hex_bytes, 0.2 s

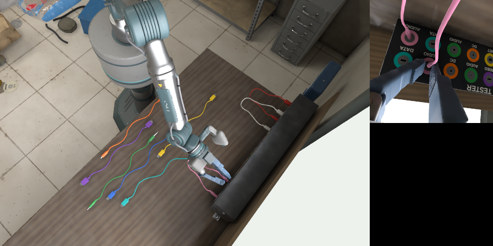R 166 953 178, 70 48 -53, 62 -5 78, 16. Base. Camera 1067, 1 92 38, 100 -1 0

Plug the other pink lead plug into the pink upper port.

86C80581C8608107C9D27800800800
